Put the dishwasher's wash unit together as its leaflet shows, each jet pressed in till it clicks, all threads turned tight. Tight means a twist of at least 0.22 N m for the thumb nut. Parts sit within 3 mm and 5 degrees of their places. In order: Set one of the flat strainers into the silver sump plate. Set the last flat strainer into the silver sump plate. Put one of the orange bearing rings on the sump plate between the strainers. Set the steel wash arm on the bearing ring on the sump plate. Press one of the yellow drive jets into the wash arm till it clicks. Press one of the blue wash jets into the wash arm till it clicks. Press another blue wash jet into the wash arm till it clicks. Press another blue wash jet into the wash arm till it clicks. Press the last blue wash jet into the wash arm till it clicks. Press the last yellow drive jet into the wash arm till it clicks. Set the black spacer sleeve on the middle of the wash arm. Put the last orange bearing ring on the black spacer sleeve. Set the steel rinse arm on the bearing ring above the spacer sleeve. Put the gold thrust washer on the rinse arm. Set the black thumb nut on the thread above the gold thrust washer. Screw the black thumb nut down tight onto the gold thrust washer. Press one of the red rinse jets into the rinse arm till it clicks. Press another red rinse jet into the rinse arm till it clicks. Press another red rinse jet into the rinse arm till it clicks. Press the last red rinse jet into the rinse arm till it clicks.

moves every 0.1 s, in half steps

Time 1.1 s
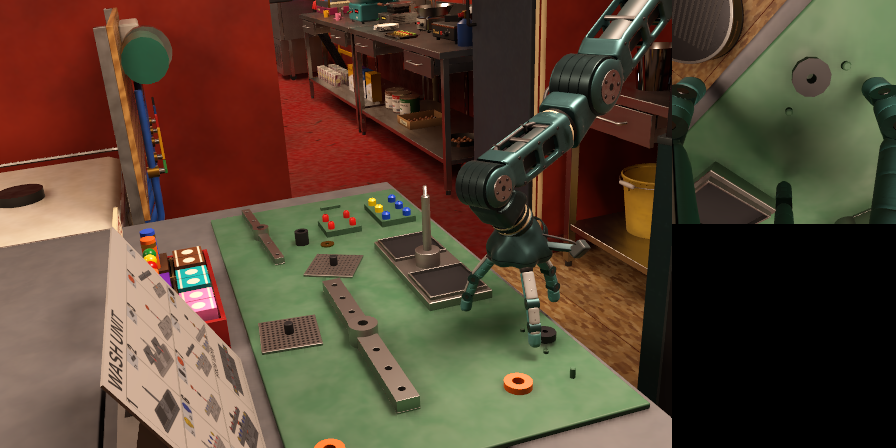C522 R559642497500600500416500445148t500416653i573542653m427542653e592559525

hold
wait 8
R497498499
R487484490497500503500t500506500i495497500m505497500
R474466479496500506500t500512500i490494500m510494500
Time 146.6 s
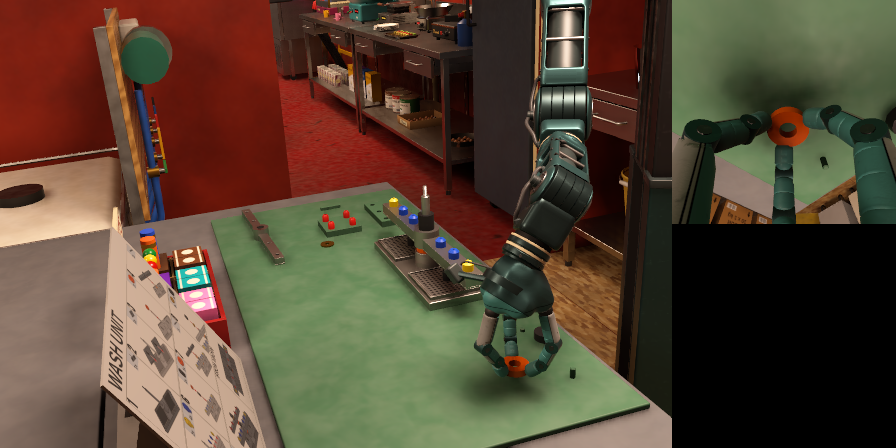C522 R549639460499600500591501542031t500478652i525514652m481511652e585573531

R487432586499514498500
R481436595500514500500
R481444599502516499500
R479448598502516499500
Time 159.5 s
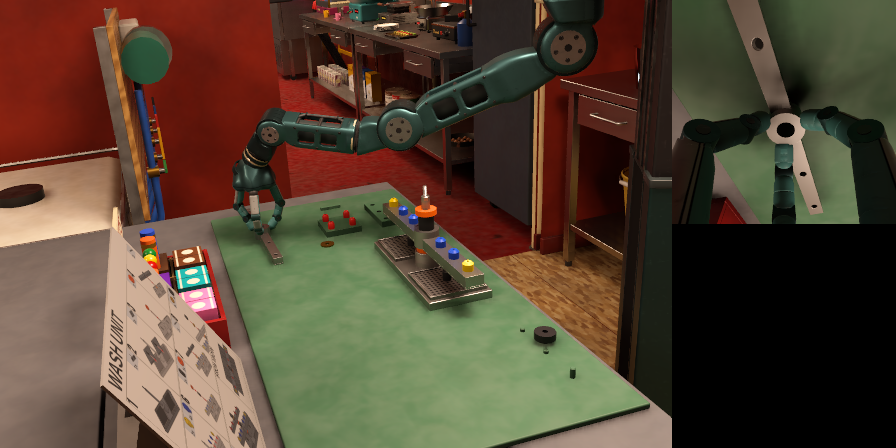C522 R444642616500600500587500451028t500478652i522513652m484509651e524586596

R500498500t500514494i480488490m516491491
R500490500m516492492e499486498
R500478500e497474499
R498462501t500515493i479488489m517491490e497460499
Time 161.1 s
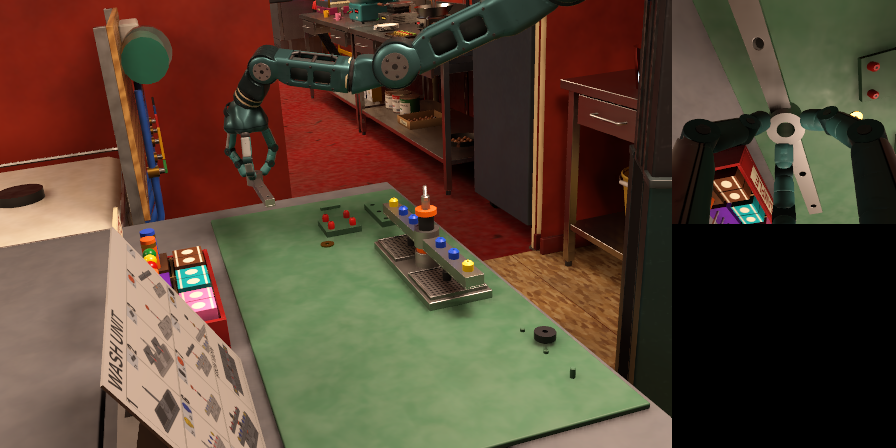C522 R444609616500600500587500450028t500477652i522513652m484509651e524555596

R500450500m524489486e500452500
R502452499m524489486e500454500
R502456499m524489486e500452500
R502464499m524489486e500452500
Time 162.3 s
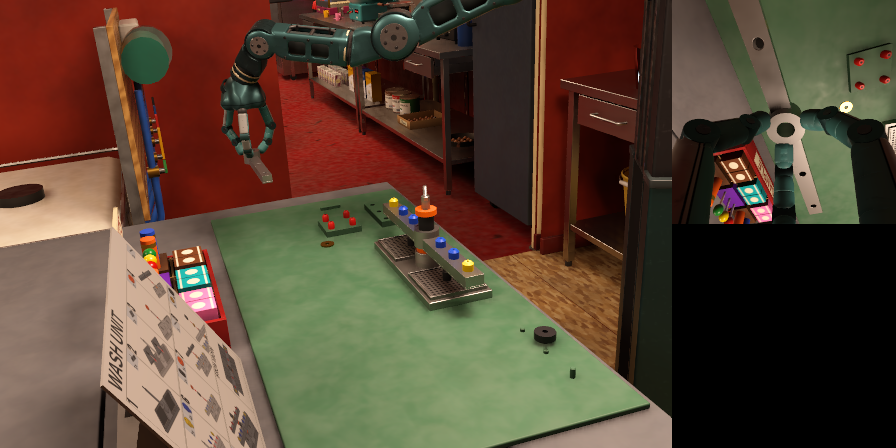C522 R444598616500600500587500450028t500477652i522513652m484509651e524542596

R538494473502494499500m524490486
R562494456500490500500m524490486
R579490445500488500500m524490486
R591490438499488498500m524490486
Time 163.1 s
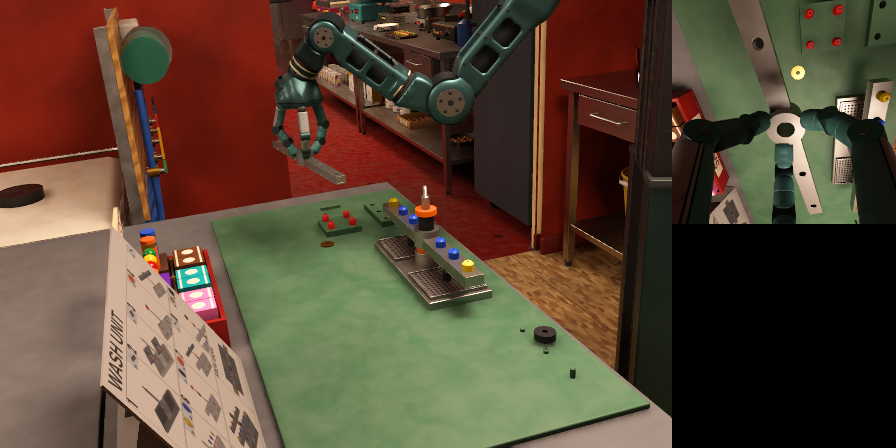C522 R477595593499600500594501466028t500477652i522513652m484509651e547573585

R596492433499486498500t501519491m525491486
R596494433501486497500t501519491m525491486
R596494433501486497500t501519491m525491486
R596494433498486496500t501519491m525491486
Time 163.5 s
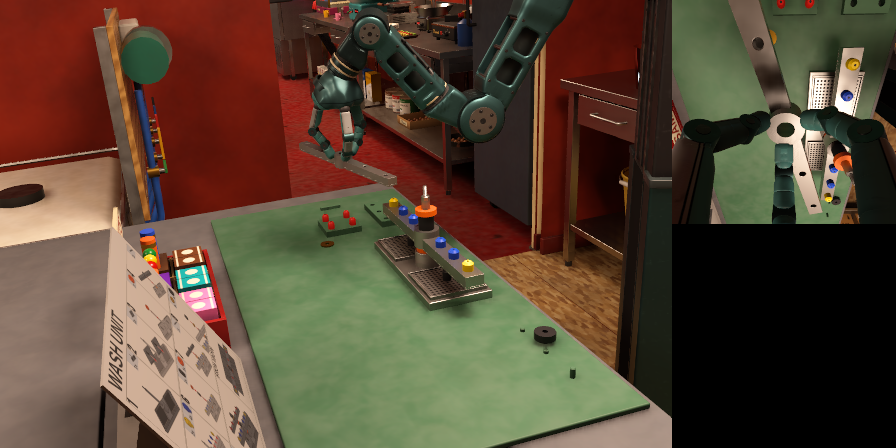C522 R496593579499600501597501475028t500477652i522513652m484509651e559581579

R596496433498486496500t501519491m525491486
R596498433499486498500t501519491m525491486
R596500433499486498500t501519491m525491486
R596502433499486498500t501519491m525491486
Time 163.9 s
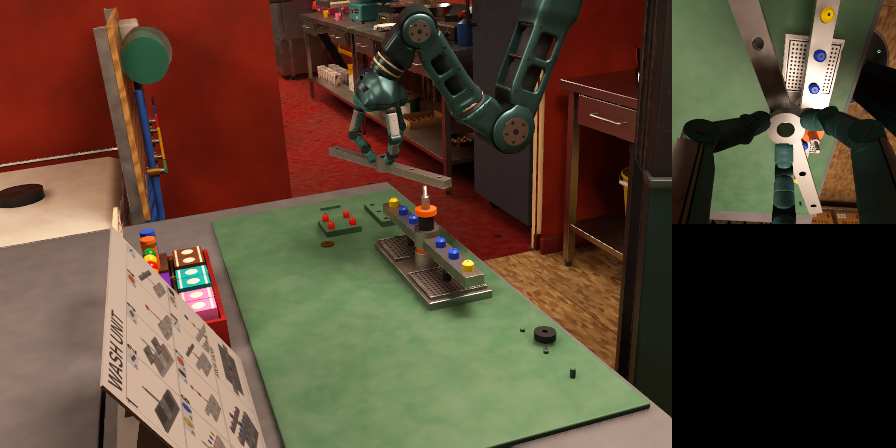C522 R516593566500600500599500485028t500477652i522513652m484509651e572586575

R592506435501486497500t501519491m525491486
R577512446501488497500t501519491i472484482m525491486
R556518459499490498500t501519491m525491486
R530516479t501519491m525491486
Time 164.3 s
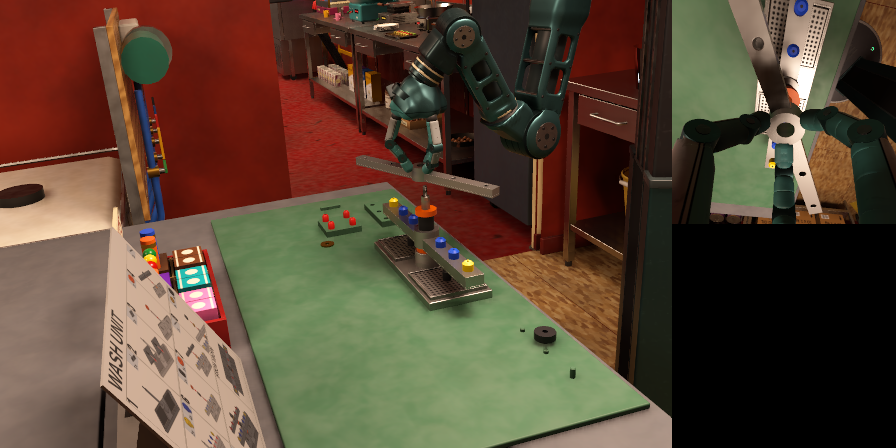C522 R530596555500600501600500493028t500477652i522513652m484509651e583590573

R509508492t501519491i472484483m525491486
Rt501519491m525492486
Rt501519491m525492486
R500500500t501519491m525492486
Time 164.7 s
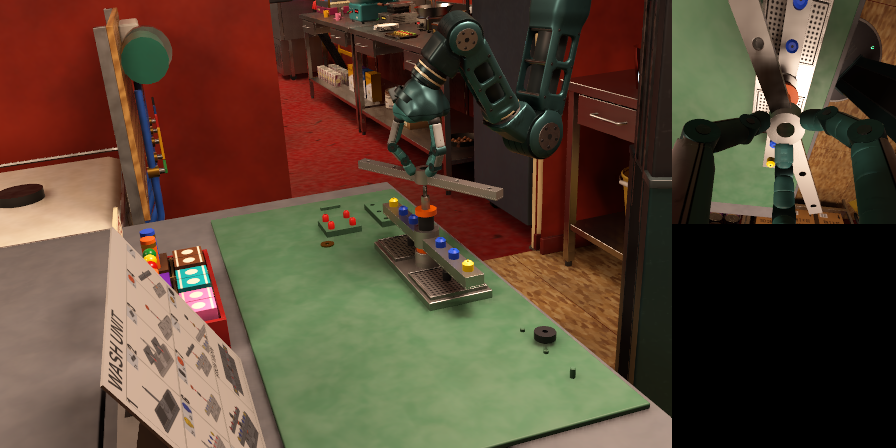C522 R531597555501600500600499493028t500477652i522513652m484509651e585590574

R502512499t501519491m525492486
R500528500498500501500t501519491m525492486
R501536502t501519491m524492486
R501532502t501519491m524492486
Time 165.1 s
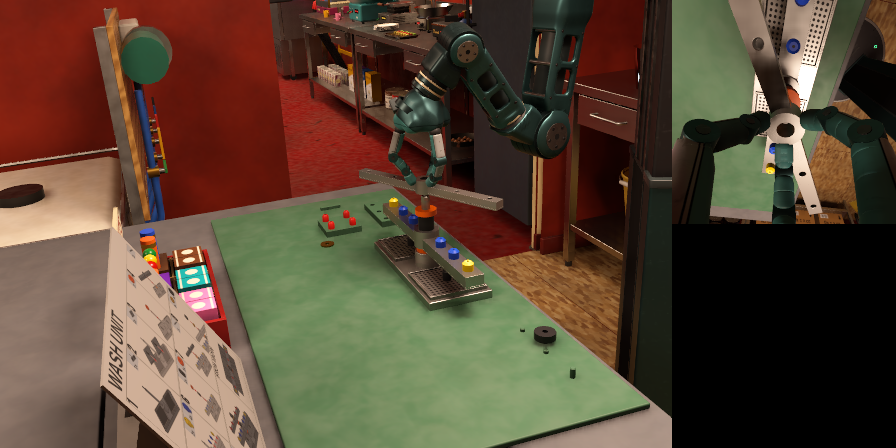C522 R531602555501600499600499493028t500477652i522513652m484509651e589591576

R500524500500502500500m524492487
R500518500500504500500t501519492m524492487
R500516500500512500500t501519492m524492487
R500514500501522502500t501519491m524492486
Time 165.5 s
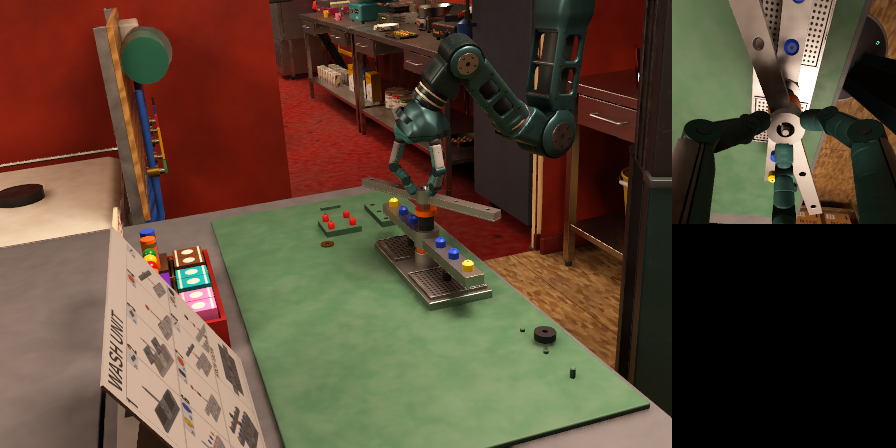C522 R531607555501600499599499487028t500477652i522513652m484509651e592591578

R499510498501528502500t501519491m524492487
R500508500500532500500t501519491m524492487
R498508501500534500500t501519491m524492487
R498510501500534500500t501519491m524492487
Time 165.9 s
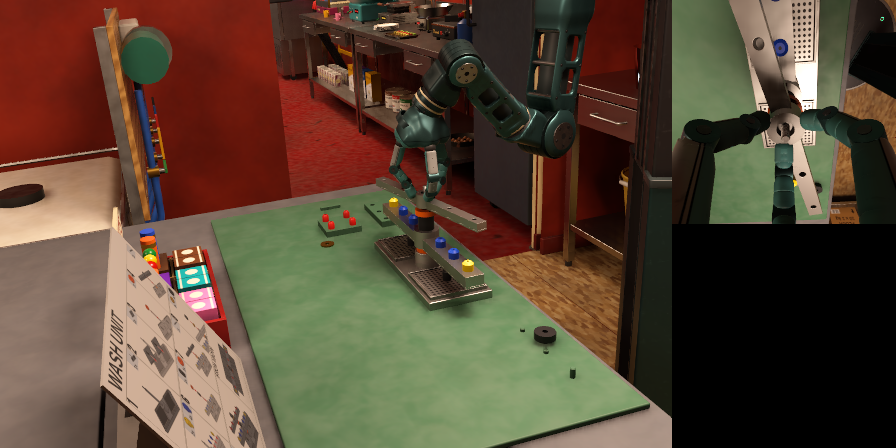C522 R530609555500600500594500465028t500477652i522513652m484509651e592591577

R500508500500528500500t501519491m524492487
R500506500500522500500t501519491m524493487
R500502500500512500500t501519491m524493487
R500500500t501519491m524493487
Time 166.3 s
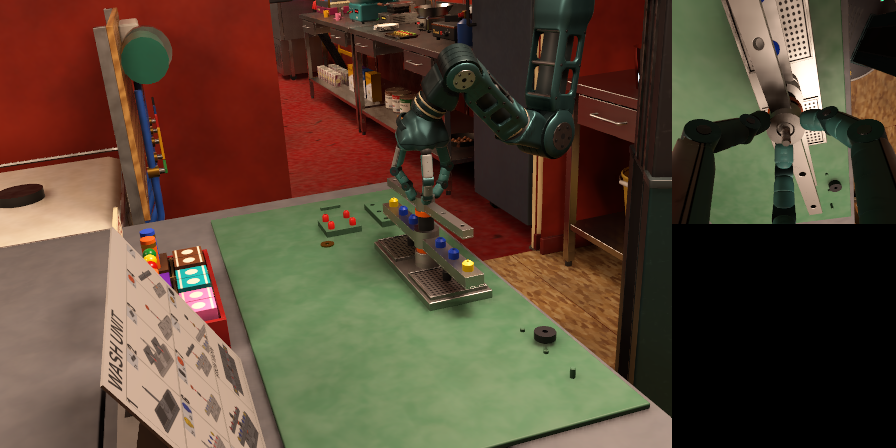C522 R530610555500600499588500453028t500477652i522513652m484509651e591591576

Rt501519491m524493487
Rt501519491m524493487
Rt501516493i476486486m520492490
Rt500507497i489494495m509497496
Rt500499500i500500501m499500500
R500502500t500499500i501500500
Rt500499500i501501500m499501500
Rt500498500i501501499m498501500
Rt500497500i502501500m497502500
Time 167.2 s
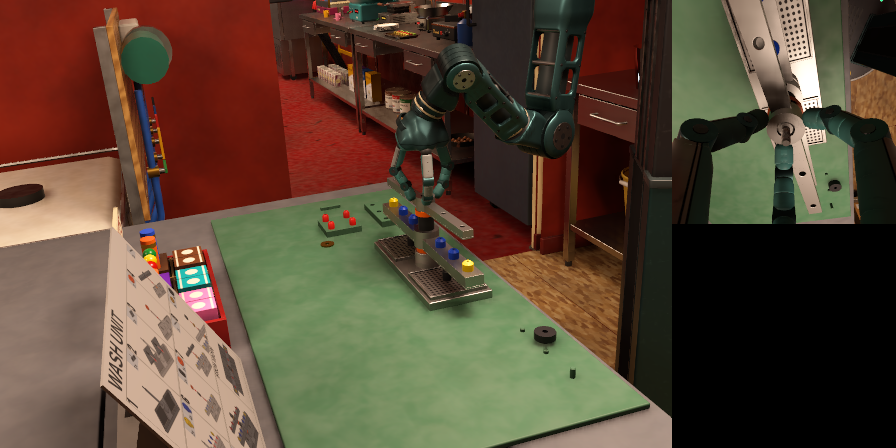C522 R530610555500600499588500453034t500474652i525514652m482511651e591591576

Ri502501499
Ri501501500m497502501
Ri499500500m497502501
Ri498499500
Rm497502501
Rm497502501
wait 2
R500486500500496500500t500496500i503502501m491505502
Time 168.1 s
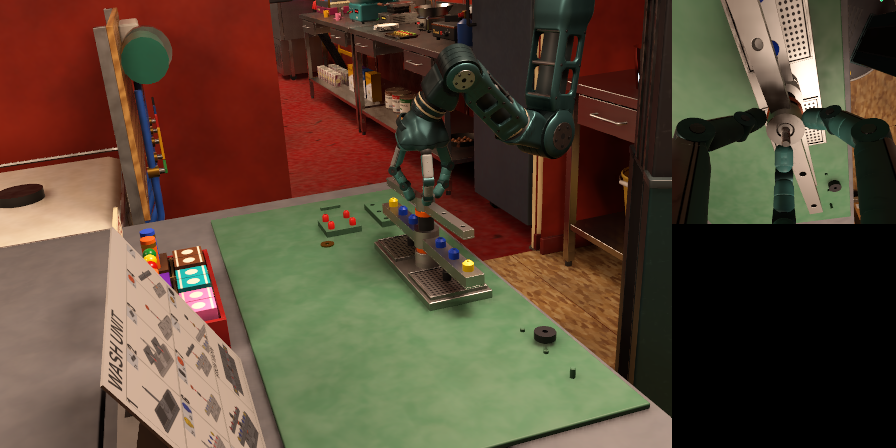C522 R530610555500600499588500453036t500472652i524514652m480512651e591591576

R500472500500492500500t500494500i505503501m487507502
R499464498500488500500m491505501
R500466500502488499500t500497500m497502500
R500478500502492499500m501500500
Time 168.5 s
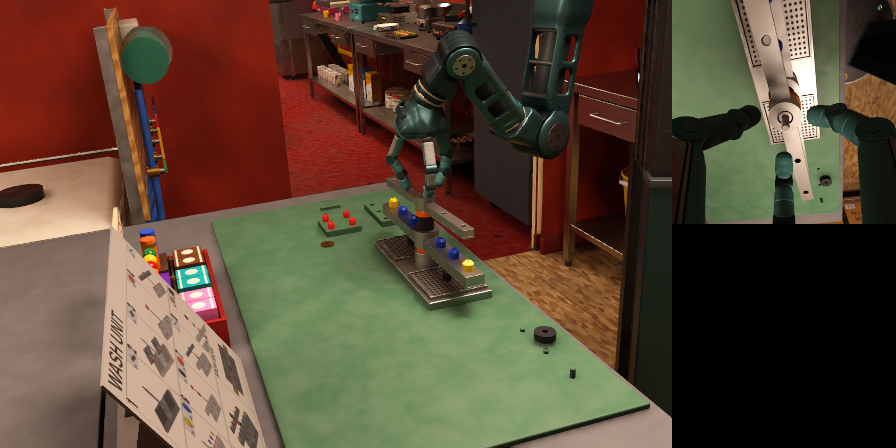C522 R530604555500600500591500460052t500466652i529517653m469518653e588590574

hold
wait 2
Rt500497501i503502501m498501501
Rt500485503i513508503m488507503
Rt500470504i528516503m473516503
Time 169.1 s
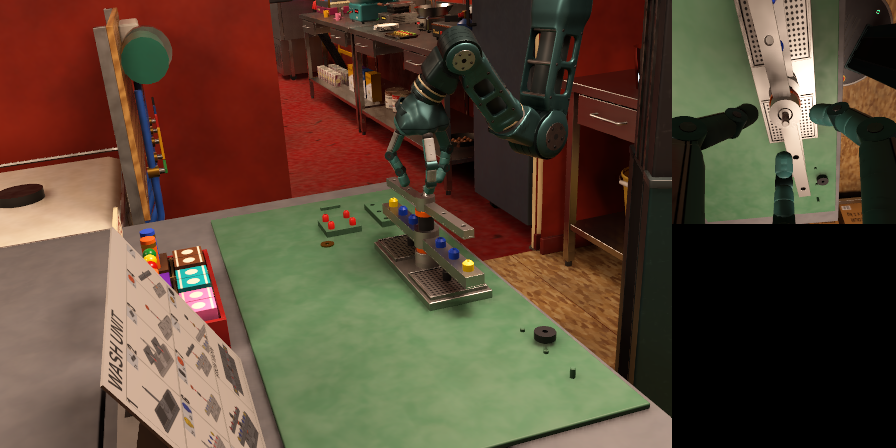C522 R530603555500600500592500461060t500461654i533519654m467519654e587590574

Rt500459500i537521500m464521500
Rt500469497i531518496m469518496
Rt500480496
hold
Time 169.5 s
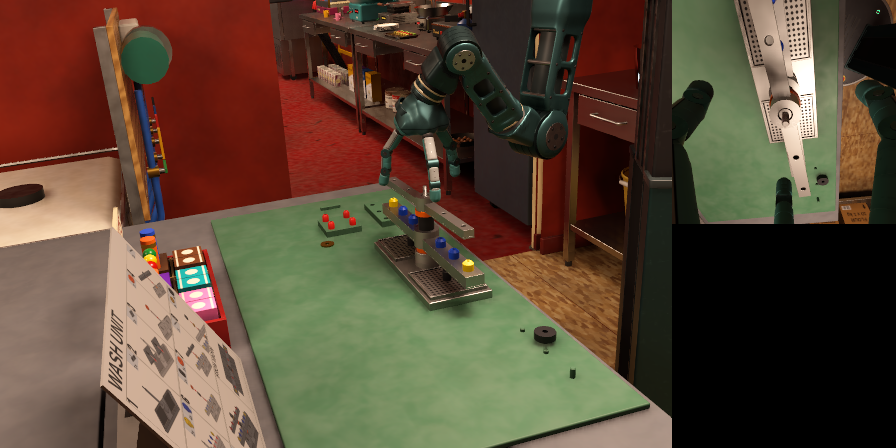C522 R530603555500600500592500461145t500420654i570541653m430541653e587590574

Rm497502499
Ri501501500
hold
hold
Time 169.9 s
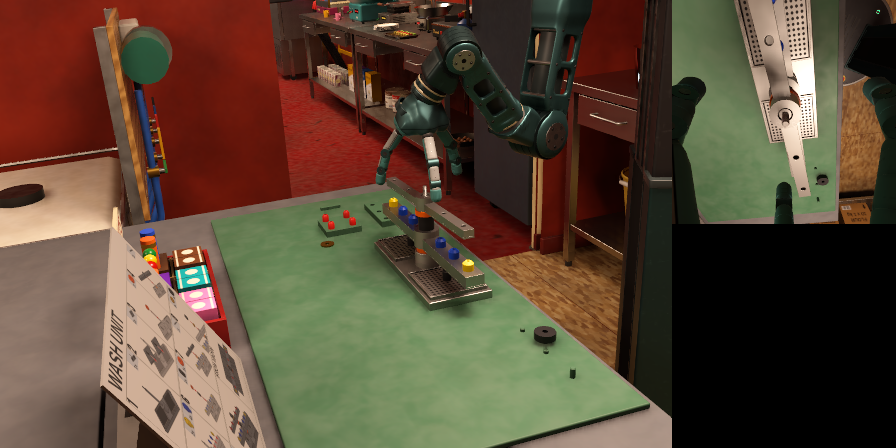C522 R530603555500600500592500461148t500416653i573542652m427542652e587590574

R485494515t500507500i494497500m506497500
R465490530t500512500i489494500m511494500
R444494548500502500500t500511500i490494500m511494500
R430504560t500508500i490494500m510494500
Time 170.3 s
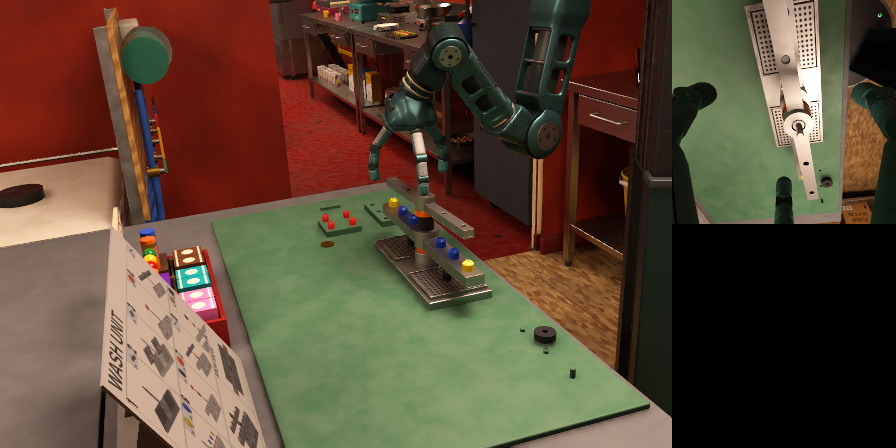C522 R524601560500600500592500460130t500427653i563537653m437537652e583589574

R420512568500502500500t500505500i490494500m510494500
R419516569t500505500i490494500m510494500
R419518569501502502500t500505500i490494500m510494500
R419522571501504502500t500507500i490494500m510494500
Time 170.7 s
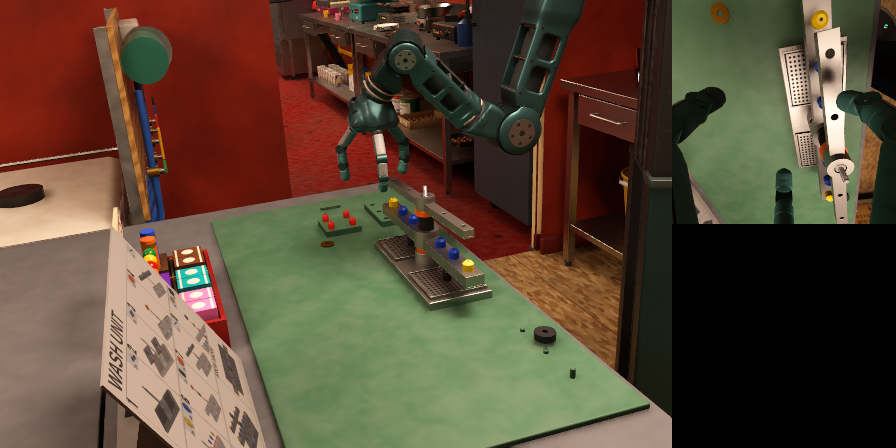C522 R508605574501600500591499459107t500434653i552530653m448530652e574587577

R420528568t500508499i490494500m510494500
R421538566501502502500t500509500i490494500m510494500
R428552561501502502500t500509500i490494495m510494495
R435564556t500509500i490494490m510494490
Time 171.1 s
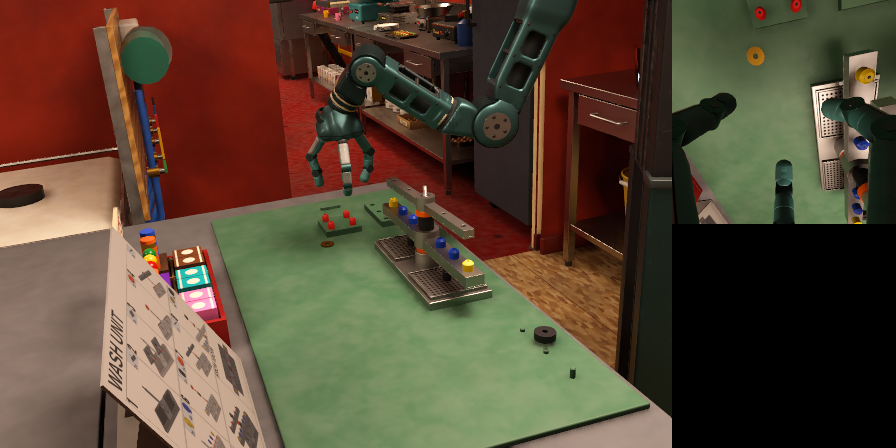C522 R492612588501600500590499457080t500444653i539523652m461523651e566584582

R446578547501502502500t500508500i489494486m510494486
R457588536t500510497i490494489m510494489
R470598526501502502500t500512492i496498494m504498494
R478598516501502502500t500512489i497498498m503498498
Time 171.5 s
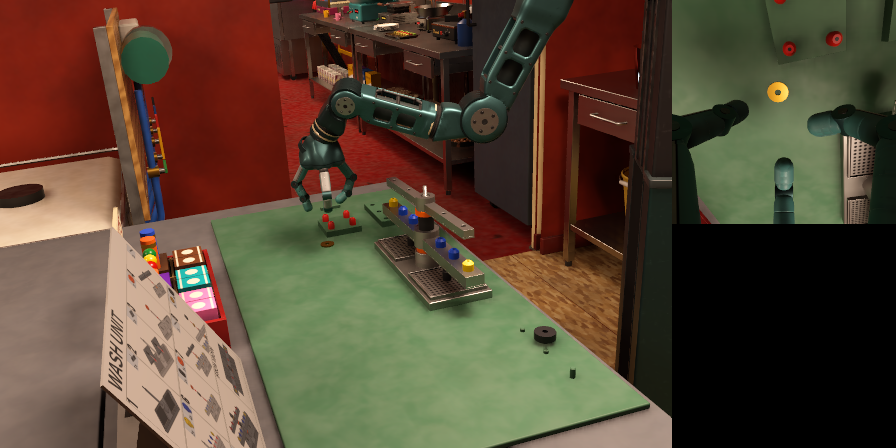C522 R483630597502600500590498456053t500458649i527515638m473516637e562583585

R490584507t500512487i499499499
R496564502502502504500t500509494i497498498m503498498
R500536500t500504501i491495495m509495495
Rt500496502i499500500m501500500
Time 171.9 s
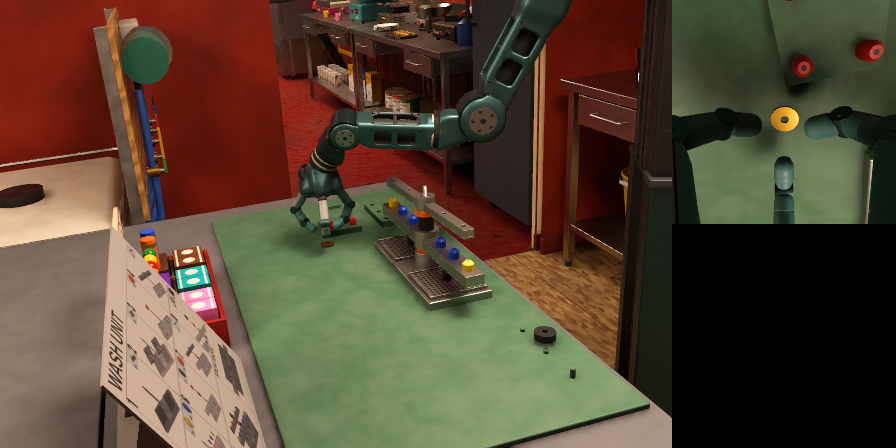C522 R481643598501600500589499455039t500470640i523513635m477513635e562583585

Rt500500497
hold
R499502498t500504497i496498498m504498498
R500512500t500499499i501501500m499501500
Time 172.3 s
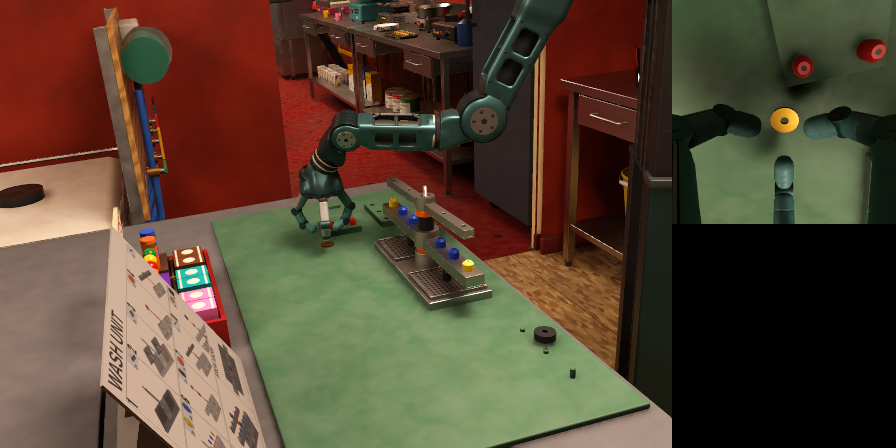C522 R481643598500600500589500455039t500470637i523513636m477514636e563583585

R501522502t500501500
R501526502
R500522500t500501500i502501501
R500520500
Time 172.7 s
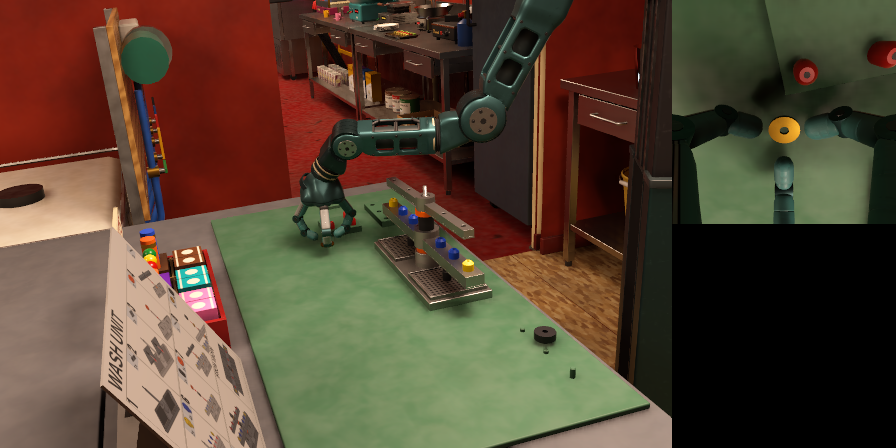C522 R481648598500600500589500455041t500471637i525514636m475514636e562583585

R500518500
R502512499
hold
R502504499
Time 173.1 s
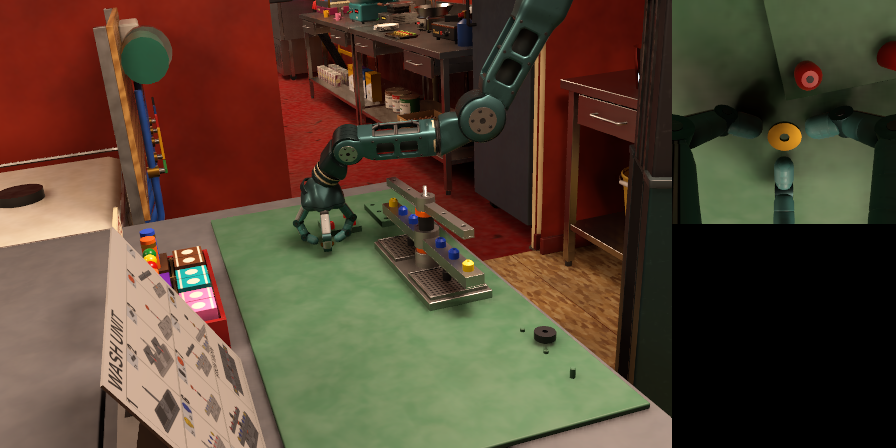C522 R481650598500600500589500455042t500470637i525515636m475514636e562582585

Rt500504500i498499500m502499500
Rt500506500i496498500m504498500
hold
Rt500504500i496498500m504498500
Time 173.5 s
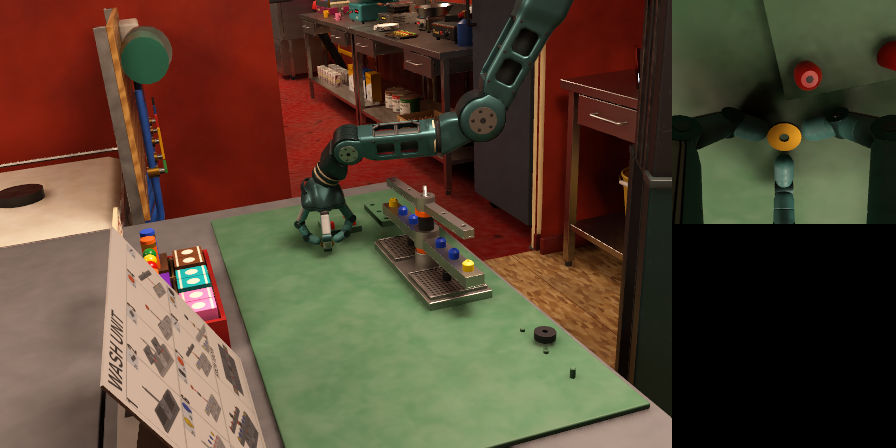C522 R481650598500600500589500455033t500476636i522513636m478513636e562582585

Ri496498500m504498500
Rt500502500i496498500m504498500
Rt500503500i496498500m504498500
Rt500503500i496498500m504498500
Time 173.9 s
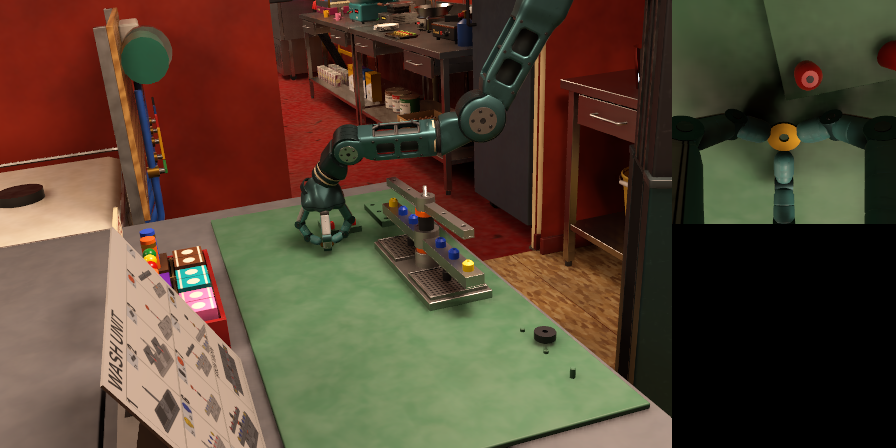C522 R481650598500600500589500455025t500479636i518510636m482510636e562582585

Rt500503500i496498500m504498500
Rt500499500i500500501m500500501
Rt500501499i497499498m502499498
Rt500502498i496498497m504498497
hold
R500502500
hold
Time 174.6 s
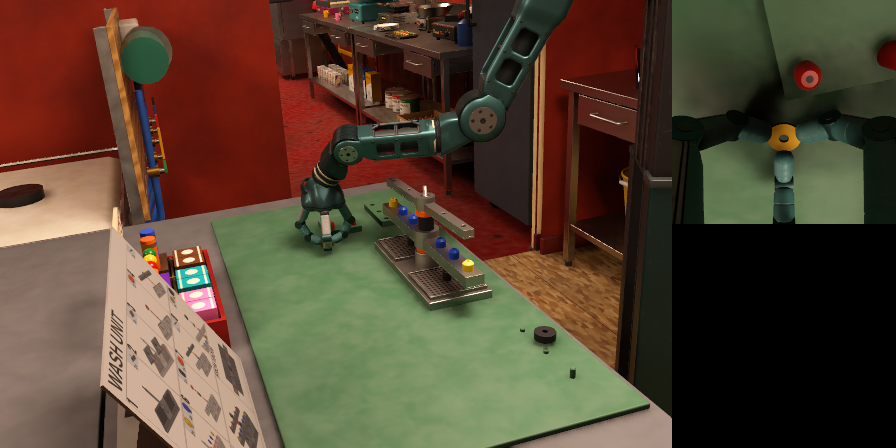C522 R481650598500600500589500455024t500479636i518510636m483510636e562582585

hold
R500494500
R500486500
R500482500
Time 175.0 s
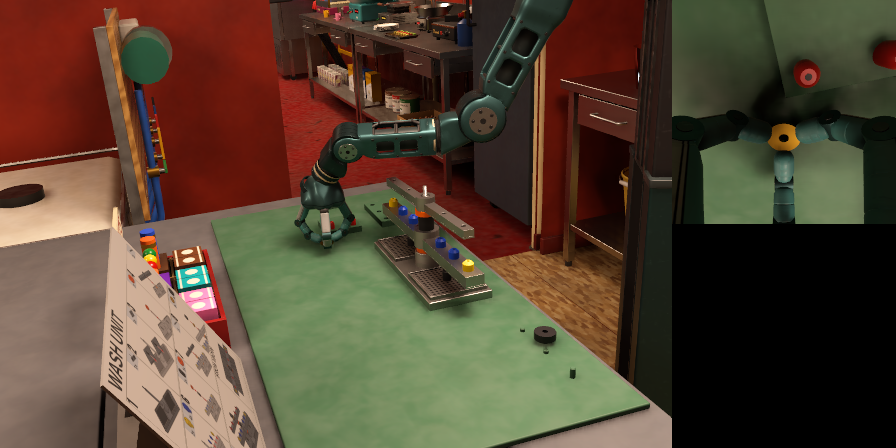C522 R481649598500600500589500455024t500479636i518510636m483510636e562583585

R500478500
R503466497
R509450492500498500500
R525434481
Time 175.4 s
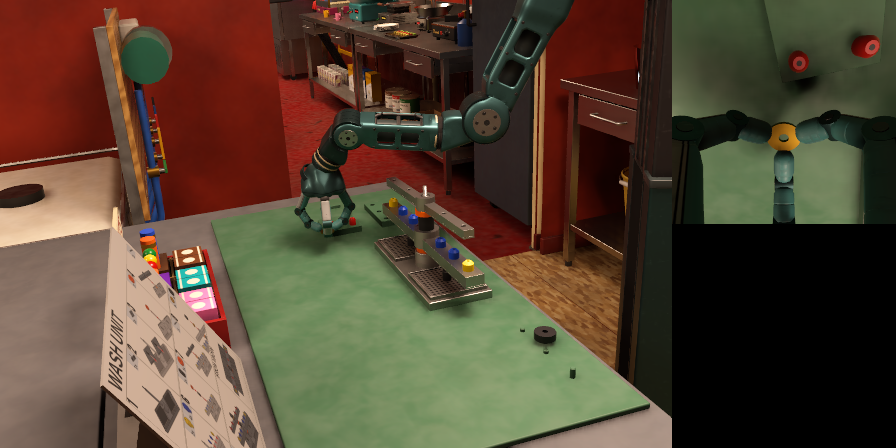C522 R483641597500600500590500456024t500479636i518510636m483510636e564583585

R537422469499496498500
R549418457
R556420452500496500500
R561426448500496500500
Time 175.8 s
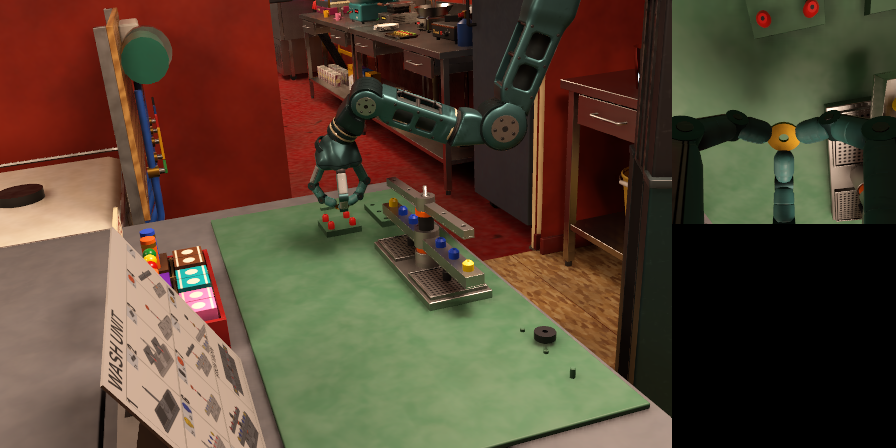C522 R493624588499600500591501458024t500479636i518510636m483510636e571586582

R562428447
R564432445499496498500
R565434444
R566436441501496497500
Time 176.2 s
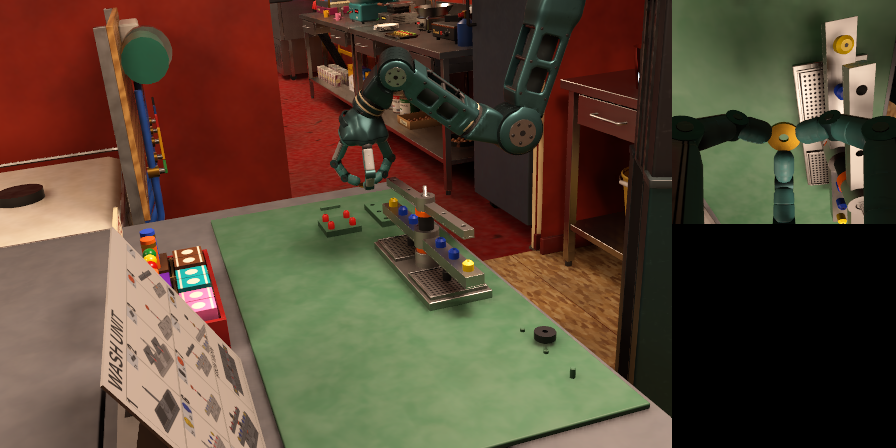C522 R506610577499600500592501460024t500479636i518510636m483510636e577588579

R568438441501496497500
R568444441499492498500
R567450443499486498500
R561464448499478498500
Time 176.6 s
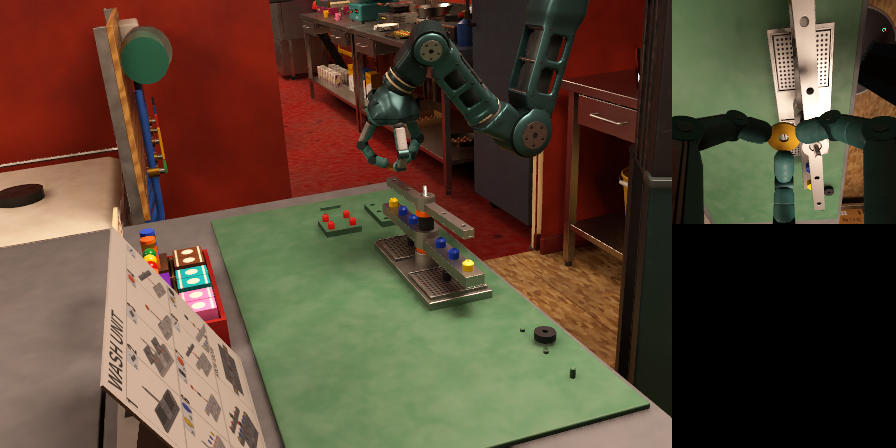C522 R520599565499600501594501467024t500479636i518510636m483510636e580589575

R554478453499474498500
R549502457499490498500
R545524462499510498500
R530538474499518498500
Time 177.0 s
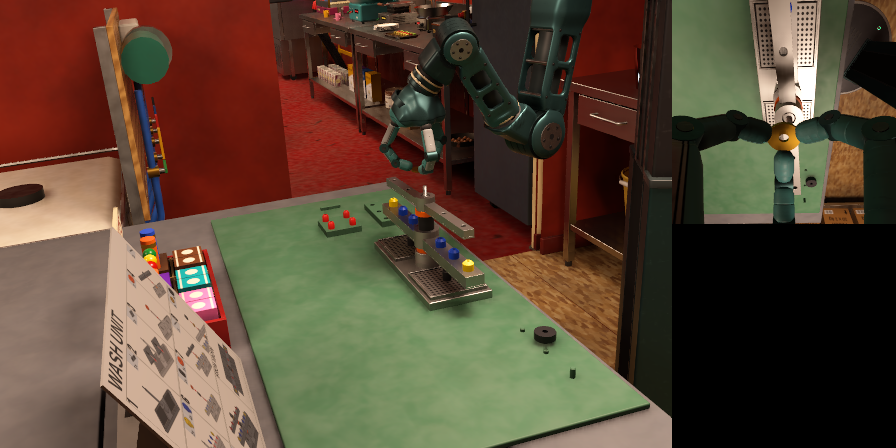C522 R530600557499600500595501470024t500479636i518510636m483510636e586590574

R513540486499516498500
R503526497
R500510500500504500500
hold
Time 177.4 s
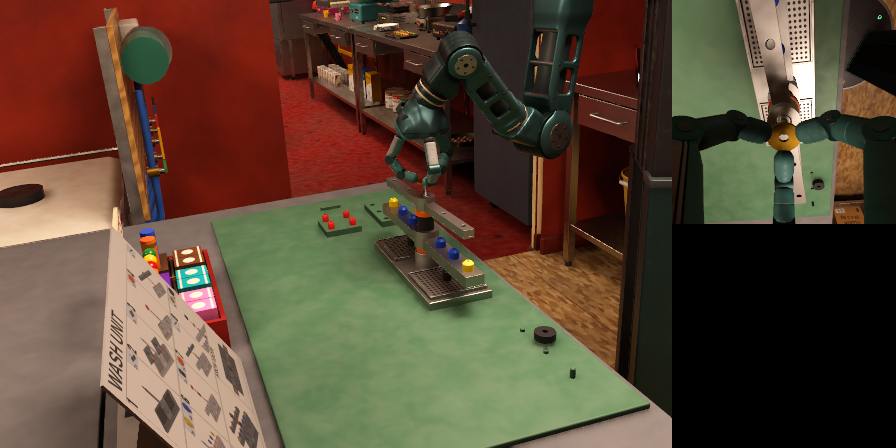C522 R531605556500600500593500465024t500479636i518510636m483510636e589591576

hold
R500504500
R500508500501500502500
R500512500
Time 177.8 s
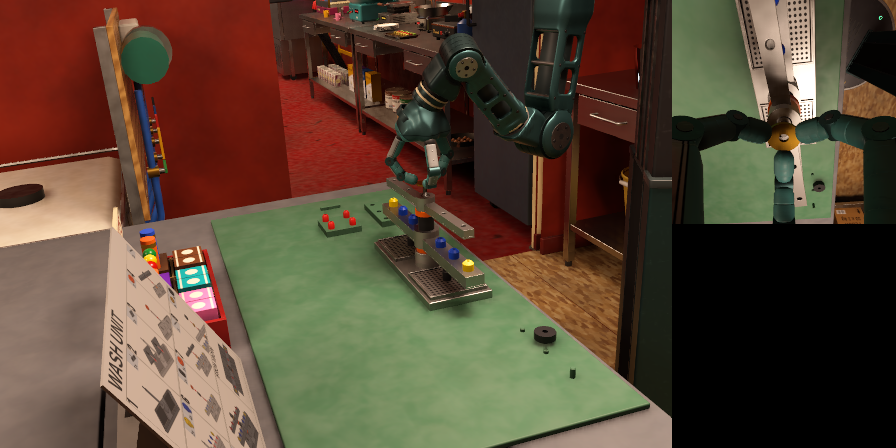C522 R531606556499600501593501465024t500479636i518510636m483510636e590591576

R500512500
R500508500
hold
hold
R500508500
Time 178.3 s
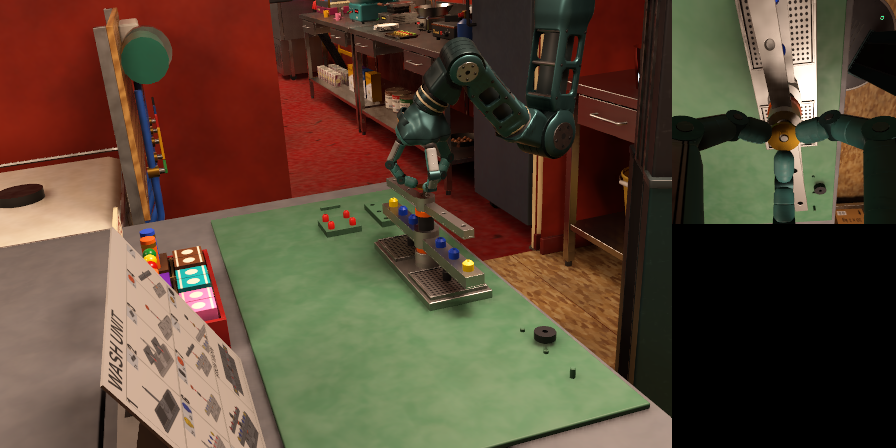C522 R531607556499600501593501465024t500479636i518510636m483510636e591591577

R500516500
R500520500498500501500
R500518500
R500512500
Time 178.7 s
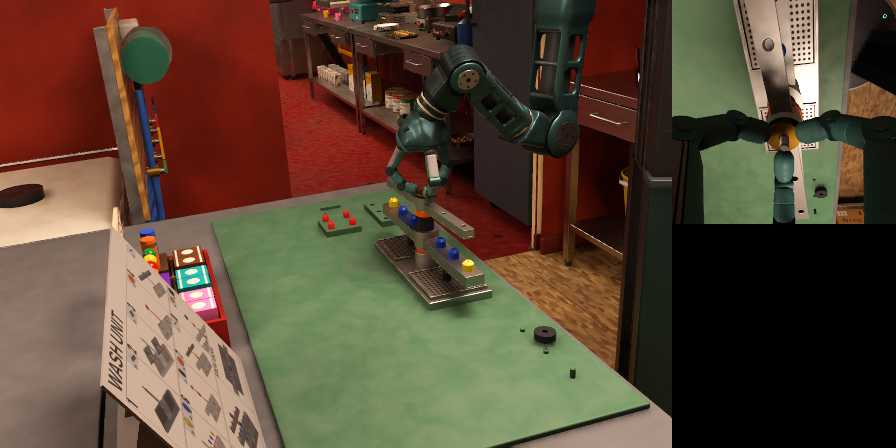C522 R531611556499600500594501465024t500479636i518510636m483510636e594591578

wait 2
Rt500501500i497499499m503499499
Ri499500500m501500500
Rt500499500i501500500m499500500
Rt500498500i501501500m499501500
Rt500497500i502501500m498501500
Rt500497500i503502500m497502500
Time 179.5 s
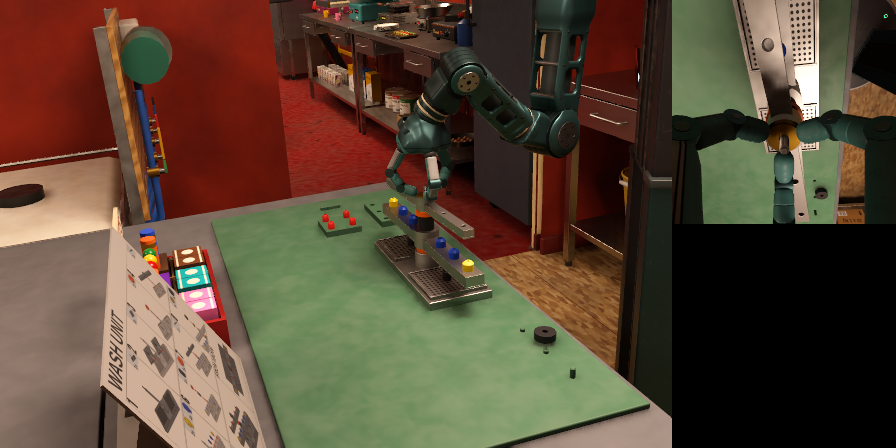C522 R531612556499600500594501465027t500477636i519511636m482510636e594592578

Rt500497500i504502500m496502500
Ri504502500m496502500
hold
hold
Ri500500501
